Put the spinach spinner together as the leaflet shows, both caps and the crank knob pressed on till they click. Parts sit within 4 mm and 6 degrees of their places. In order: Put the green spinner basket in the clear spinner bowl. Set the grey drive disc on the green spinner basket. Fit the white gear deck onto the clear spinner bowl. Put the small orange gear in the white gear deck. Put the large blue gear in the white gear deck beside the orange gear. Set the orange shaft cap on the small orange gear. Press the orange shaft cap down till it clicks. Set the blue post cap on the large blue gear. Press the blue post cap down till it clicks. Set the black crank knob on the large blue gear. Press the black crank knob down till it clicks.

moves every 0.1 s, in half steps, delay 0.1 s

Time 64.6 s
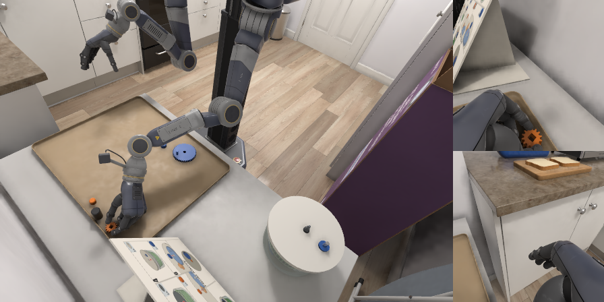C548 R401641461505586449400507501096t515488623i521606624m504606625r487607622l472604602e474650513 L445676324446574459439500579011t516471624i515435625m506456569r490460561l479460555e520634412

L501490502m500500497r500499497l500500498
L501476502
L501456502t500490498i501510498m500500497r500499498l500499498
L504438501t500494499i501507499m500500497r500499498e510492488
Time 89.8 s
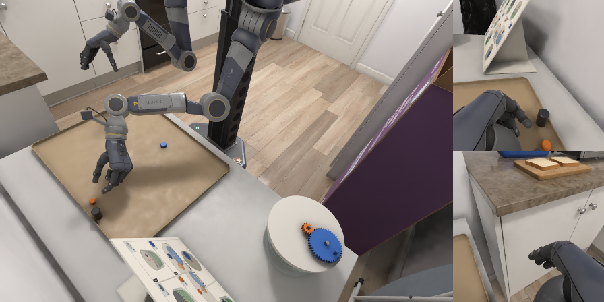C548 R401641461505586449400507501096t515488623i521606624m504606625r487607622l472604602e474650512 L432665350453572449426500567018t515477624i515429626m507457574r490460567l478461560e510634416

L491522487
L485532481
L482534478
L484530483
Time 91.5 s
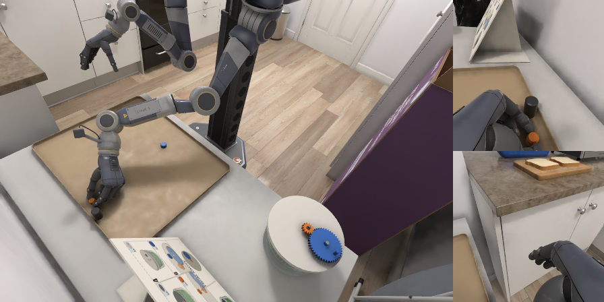C548 R401641461505586449400507501096t515488623i521606624m504606625r487607622l472604602e474650512 L426676343453572449426500567007t516470624i516439626m507457574r490460567l478461560e502628416

Lt500498500i500504499r500500499
Lt500492498i501509497m500500498r500500498l500500498
Lt501487496i502513495m500500497r500500497l501500497
Lt501485495i502513494m500500497r500500497
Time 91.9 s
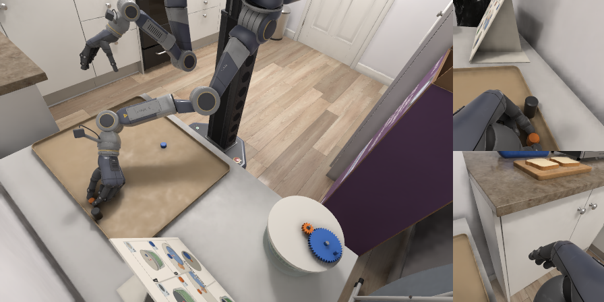C548 R401641461505586449400507501096t515488623i521606624m504606625r487607622l472604602e474650512 L426676343453572449426500567006t515470625i516442626m507457573r490460565l478461559e502628416

Lt501484495i503515495m500500497r500500497l501499497
Lt501489497i502511497m500500497r500500497
Lt500494498i501507498m500500497r500500497l501500498
Lm500500497r500500497l500500498
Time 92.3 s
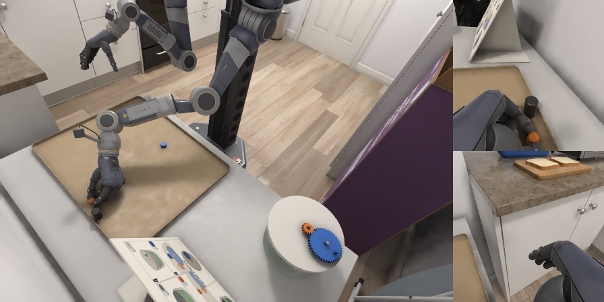C548 R401641461505586449400507501096t515488623i521606624m504606625r487607622l472604602e474650512 L426676343453572449426500567005t516469624i516441626m507457569r490460562l479460555e502628416

L501492502t500493499m500500497l500500498
L501482502r500499498
L502468501
L500450500t501491498i501507498m500499499l500499499
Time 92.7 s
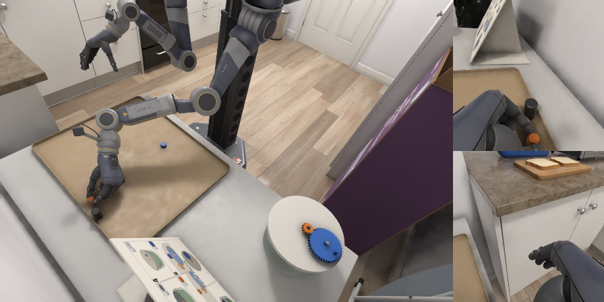C548 R401641461505586449400507501096t515488623i521606624m504606625r487607622l472604602e474650512 L426673343453572449426500567006t515470625i516442625m507456566r490460559l479460553e502629416

L510436501
L527430500499498502500r499499499
L549434496i501508498e543510483
L571438494500498500500t501490497i501510497m500500499r500499499e555516485
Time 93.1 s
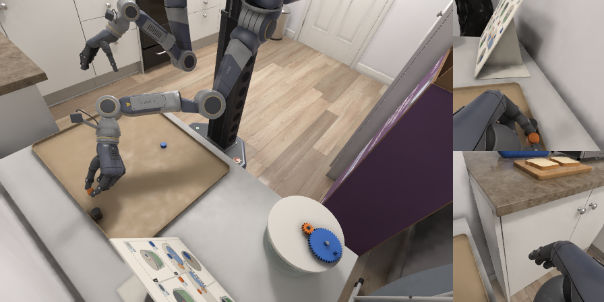C548 R400641461505586449400507501096t515488623i521606624m504606625r487607622l472604602e474650512 L430659343453572448426500567006t515469625i516441626m507456565r490459558l478459553e506629414

L584440492500496500500t502488497i502511497m500500498r500499499l500499499e559520491
L586440490t502487496i502513496r500499498
L586442492498496499500t502486496i503514495
L588444493t502485495i503515494r500499499l500500499
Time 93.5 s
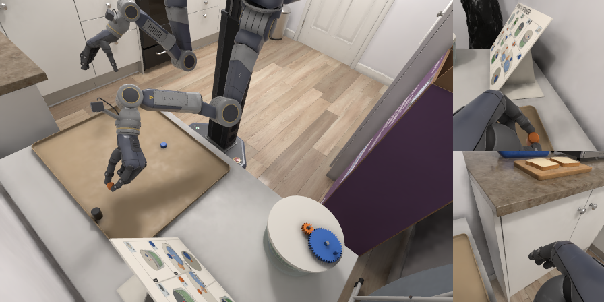C548 R401641461505586449400507501096t515488623i521606624m504606625r487607622l472604602e474650513 L448646341454572447424500565005t515469624i516441626m507455564r490458557l478458552e519634412

L590448491500496500500m500499499
L592452492
L595460491500496500500e550510507
L598470492t502487497i501513496e551512511
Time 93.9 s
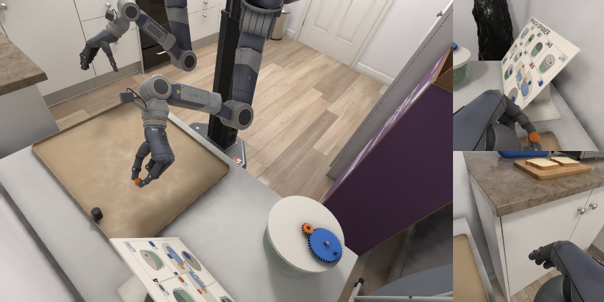C548 R401641461505586449400507501096t515488623i521606624m504606625r487607622l472604602e474650512 L469635338456572446423500563005t515469624i517442626m507455563r490457556l478458551e530637413

L601478490500496500500t501492498i500508498e548516521
L603490491500494500500t501493498i500507498m500501501l501500501e546520528
L603496491r500501501e544520534
L603498491498496499500m500501502e539520537
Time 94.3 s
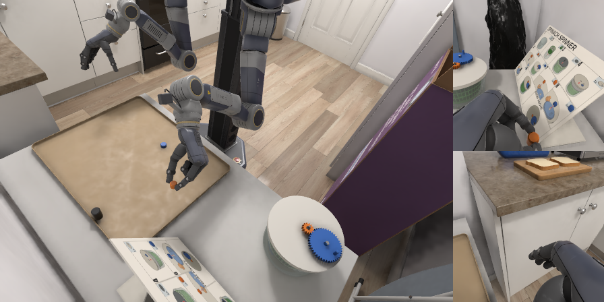C548 R401641461505586449400507501096t515488623i521606624m504606625r487607622l472604602e474650512 L494632335458572445420499561006t515469624i516441626m507455563r490457556l478458551e544642420

L603498491498496499500e535516537
L603500491500496500500e531514534
L603498491500496500500
L603498491500496500500
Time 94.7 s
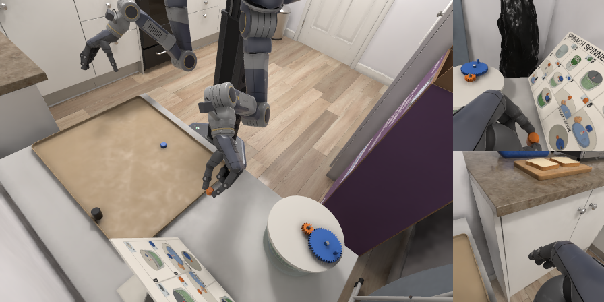C548 R401641461505586449400507501096t515488623i521606624m504606625r487607622l472604602e474650512 L515632333459572444419500559006t515469624i516441626m507456565r490458557l478458552e550645426

L605498492500496500500
L605500492500496500500
L603498491500496500500e525500516
L603498491499496498500e528496510
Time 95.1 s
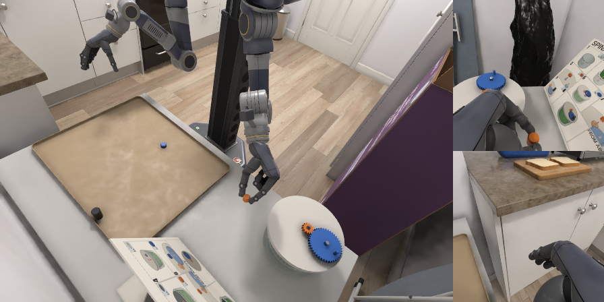C548 R401641461505586449400507501096t515488623i521606624m504606625r487607622l472604602e474650512 L538632330460572443418499557006t515469624i516441626m507456565r490458557l478458552e554647432

L605498492499496498500
L602500493500496500500
L598504494
L590506493500496500500
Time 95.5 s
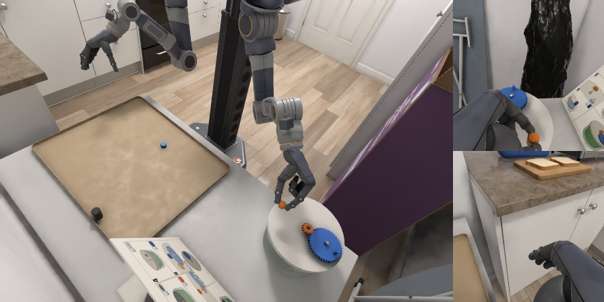C548 R401641461505586449400507501096t515488623i521606624m504606625r487607622l472604602e474650512 L561632327462572442416500554006t515469624i516441626m507456565r490458557l478458552e560646433

L579510494
L568514495
L556514496e519494506
L540510497
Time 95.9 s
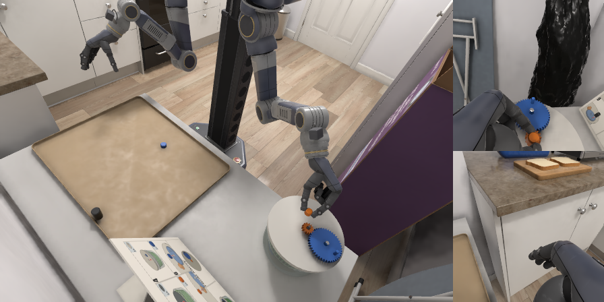C548 R401641461505586449400507501096t515488623i521606624m504606625r487607622l472604602e474650512 L578635325463572441415500553006t515469624i516441626m507456565r490458557l478458552e564645434

L523506501
L508502502
hold
hold
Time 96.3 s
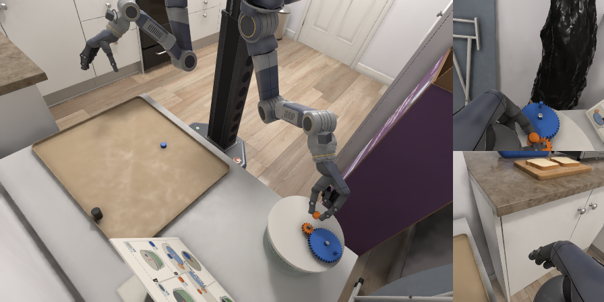C548 R401641461505586449400507501096t515488623i521606624m504606625r487607622l472604602e474650512 L582637325463572441415500553006t515469624i516441626m507456565r490458557l478458552e566644434

hold
hold
hold
L499498504
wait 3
L494500492499500502500
L489504482
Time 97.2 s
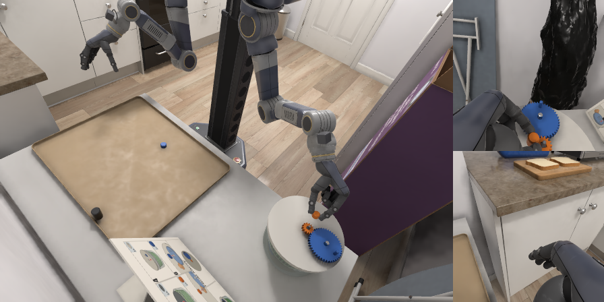C548 R401641461505586449400507501096t515488623i521606624m504606625r487607622l472604602e474650512 L582637325463572441415500553006t515469624i516441626m507456565r490458557l478458552e566644434

L485506479501500502500
L487506480501500504500
L493508488
L497508497
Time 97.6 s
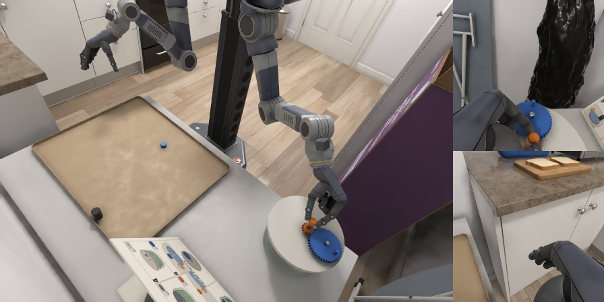C548 R401641461505586449400507501096t515488623i521606624m504606625r487607622l472604602e474650512 L579639320461571442415497553006t515469624i516441626m507456565r490458557l478458552e566643431

L498508501
L499510502
L499512502
L501512502
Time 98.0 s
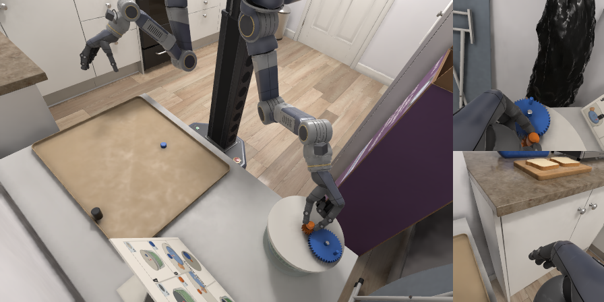C548 R401641461505586449400507501096t515488623i521606624m504606625r487607622l472604602e474650512 L578641319461571442415497553006t515469624i516441626m507456565r490458557l478458552e565643432

hold
L499500504
hold
L499498502
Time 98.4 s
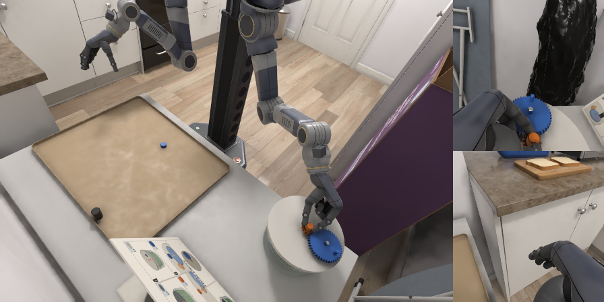C548 R401641461505586449400507501096t515488623i521606624m504606625r487607622l472604602e474650512 L579643320461571442415497553006t515469624i516441626m507456565r490458557l478458552e564644433

Lt502494499i501506499r500500501l500500501
Lt500498500i500502500r500500501l500500501
Lt500501500i500499500r500500499l500500499
Lt500502500i500498500r500500499l500500499
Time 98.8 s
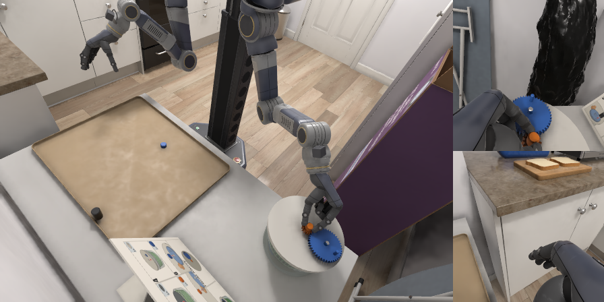C548 R401641461505586449400507501096t515488623i521606624m504606625r487607622l472604602e474650512 L578643320461571442415497553006t516469625i516441627m507456565r490458558l478458552e564644432

Lt500503499i500497499
Lt500504500i500496500
Lt499504500i499493499m500501503r500502503l501502502
Lt499501500m500501505r500502506l501502503
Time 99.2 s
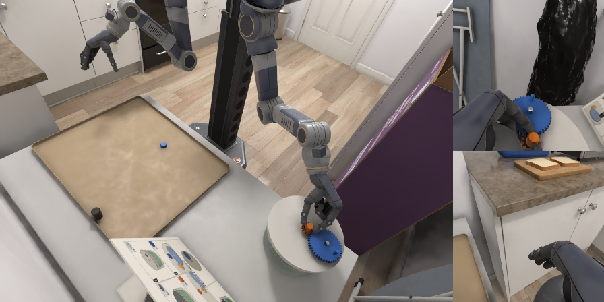C548 R401641461505586449400507501096t515488623i521606624m504606625r487607622l472604602e474650512 L578643319461571442415497553011t516473624i516438626m507456565r490458557l478458551e564644432

Lr500501506l501502504
Lt500499500i500499500r500500504l500501505
Lm499500502r500499503
L501494502m499500502r500500502l500500503
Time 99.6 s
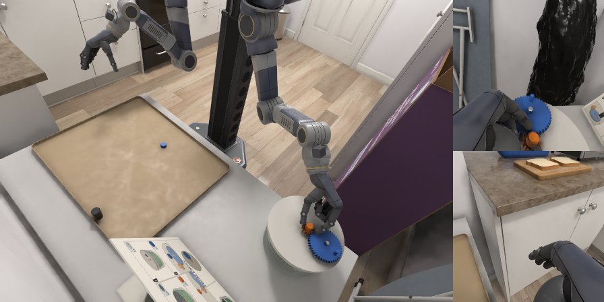C548 R401641461505586449400507501096t515488623i521606624m504606625r487607622l472604602e474650512 L578643319461571442415497553014t515474624i515432625m507457570r490460563l479461556e564644432

L501490502m500500502r500500502
L499486502m500500502
L499486502m500500502l500500501
L499488502m500500502
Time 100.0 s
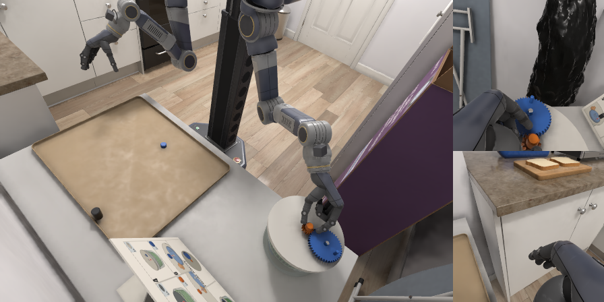C548 R401641461505586449400507501096t515488623i521606624m504606625r487607622l472604602e474650512 L578641319461571442415497553014t515473624i515432625m506457572r490460566l479461559e565643432

L499488504m500499502
L501488504
L501488502t500496500i500504500
L499490502501500502500t500495500i500505500
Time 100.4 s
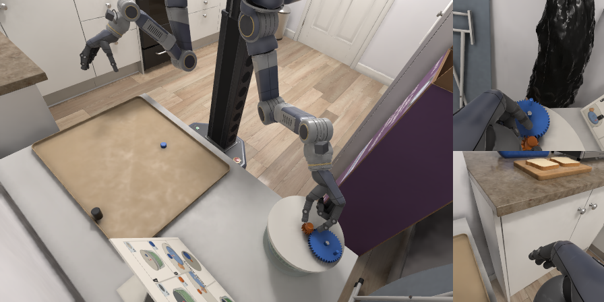C548 R401641461505586449400507501096t515488623i521606624m504606625r487607622l472604602e474650512 L578639320461571442415497553014t515473624i515432625m506456574r490459566l478461560e565643431

L499496504505502506500i500505500
L498498506506502508500
L498498506507500511500t500496499i500505499m500500499l501500499
L498498506507500511500t500498500i500503500m500501500l501500500
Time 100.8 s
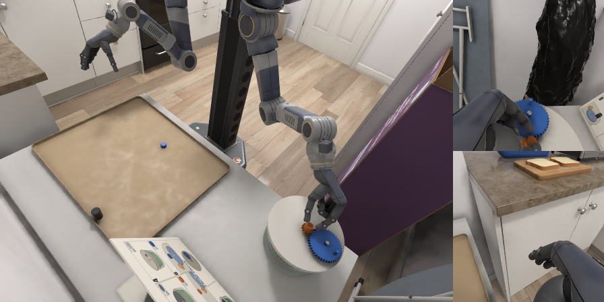C548 R401641461505586449400507501096t515488623i521606624m504606625r487607622l472604602e474650512 L578638320458571444416493554007t515469624i515437626m506456574r490459566l478461560e566642430

L499498504504500507500t500497499i500504499
Lt500500501i500500501
Li500499500
Lt500498500i500503500m500499500
